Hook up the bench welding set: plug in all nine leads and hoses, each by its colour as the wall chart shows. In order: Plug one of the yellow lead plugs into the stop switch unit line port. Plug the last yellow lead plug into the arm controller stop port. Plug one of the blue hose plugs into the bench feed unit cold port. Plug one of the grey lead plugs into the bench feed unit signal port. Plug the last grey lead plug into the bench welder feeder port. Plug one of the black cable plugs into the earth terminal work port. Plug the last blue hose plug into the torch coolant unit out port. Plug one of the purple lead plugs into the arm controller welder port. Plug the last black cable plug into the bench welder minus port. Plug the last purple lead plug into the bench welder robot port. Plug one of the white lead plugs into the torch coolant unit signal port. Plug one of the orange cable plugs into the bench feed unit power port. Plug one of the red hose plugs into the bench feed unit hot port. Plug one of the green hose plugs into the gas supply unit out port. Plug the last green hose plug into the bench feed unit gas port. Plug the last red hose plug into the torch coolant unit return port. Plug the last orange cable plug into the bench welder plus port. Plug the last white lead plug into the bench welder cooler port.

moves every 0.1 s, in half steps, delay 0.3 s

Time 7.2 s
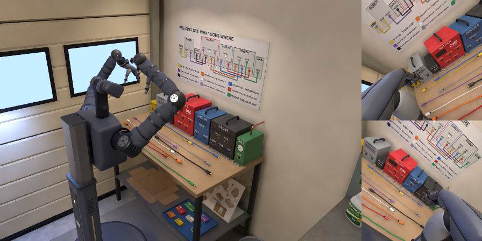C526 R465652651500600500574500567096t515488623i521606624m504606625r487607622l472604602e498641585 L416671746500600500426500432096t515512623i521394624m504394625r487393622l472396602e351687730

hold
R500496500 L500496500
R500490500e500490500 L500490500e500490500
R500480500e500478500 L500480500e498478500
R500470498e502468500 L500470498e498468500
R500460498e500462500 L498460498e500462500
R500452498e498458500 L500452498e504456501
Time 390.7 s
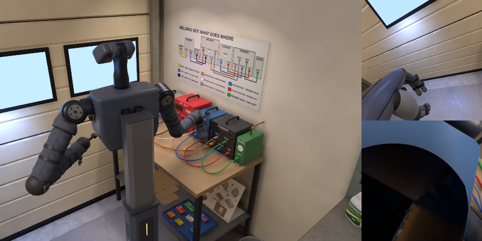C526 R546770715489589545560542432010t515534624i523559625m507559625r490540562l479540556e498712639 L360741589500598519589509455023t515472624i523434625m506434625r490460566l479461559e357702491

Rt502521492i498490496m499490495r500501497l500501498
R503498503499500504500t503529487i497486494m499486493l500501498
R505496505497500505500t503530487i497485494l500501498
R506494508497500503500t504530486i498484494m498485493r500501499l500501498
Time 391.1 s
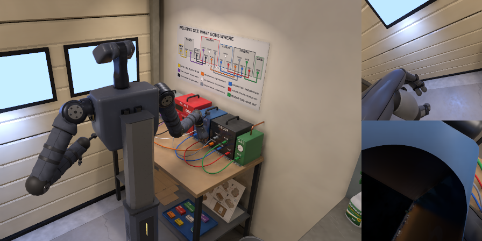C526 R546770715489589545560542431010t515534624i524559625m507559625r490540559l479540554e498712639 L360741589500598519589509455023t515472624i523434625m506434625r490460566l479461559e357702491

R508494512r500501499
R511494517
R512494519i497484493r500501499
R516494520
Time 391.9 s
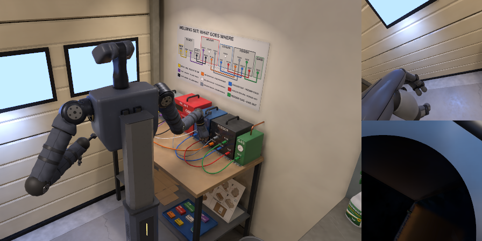C526 R547770716486590542558542430009t511536623i522560625m504559625r490543556l478542551e501708644 L360741588500598519589509455023t515472624i523434625m506434625r490460566l479461559e357702491

R516494520
hold
hold
R514490518
R514486518
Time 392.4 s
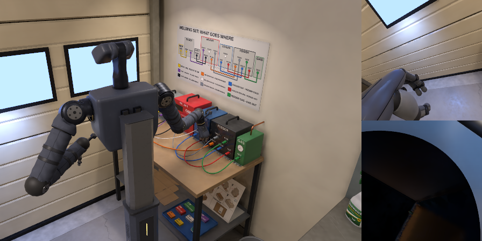C526 R547770717486590542558542430008t509536623i522560625m504560625r490543556l478542551e501708644 L360741588500598519589509455023t515472624i523434625m506434625r490460566l479461559e357702491

hold
R514488518
hold
hold
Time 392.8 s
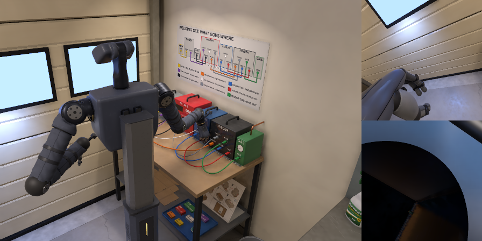C526 R547770717485590542558542430009t509536623i522560625m504560625r490543556l478542551e501708644 L360741588500598519589509455023t515472624i523434625m506434625r490460566l479461559e357702491

hold
R517490516
R517490514
R518490512
R518492510
R517492508
hold
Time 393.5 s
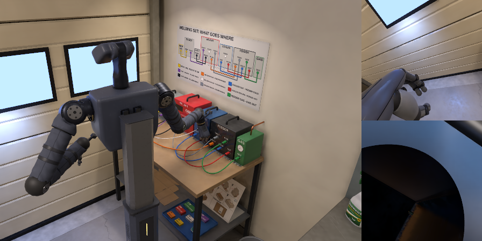C526 R548769717486590542558542430009t509536623i523560625m504560625r490543556l478542551e502708644 L360741588500598519589509455023t515472624i523434625m506434625r490460566l479461559e357702491

hold
hold
hold
R504496501t509526489i499485494m501486493
